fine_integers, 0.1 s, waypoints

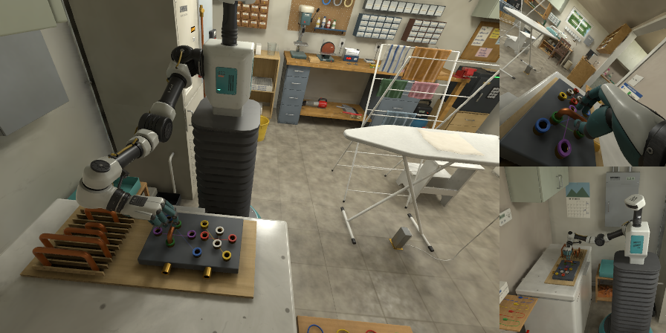R 592 -108 103, 0 47 -89, -2 89 47, 18, tips 15 30 124, 24 64 126, 6 64 125, -10 41 62, -22 40 57. Base. Camera 1041 118 695, -79 1 -61, -5 100 8
59239,-10825,10288,-286,30439,7512,1821,1483,3034,12408,2403,6356,12551,644,6355,12544,-962,4077,6236,-2161,3965,5698,0,0,0

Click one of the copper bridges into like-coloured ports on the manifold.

59179,-10748,10785,10,30791,6115,1816,1508,3131,12413,2401,6363,12550,645,6280,12540,-962,4078,6432,-2159,3983,5822,6,-32,5
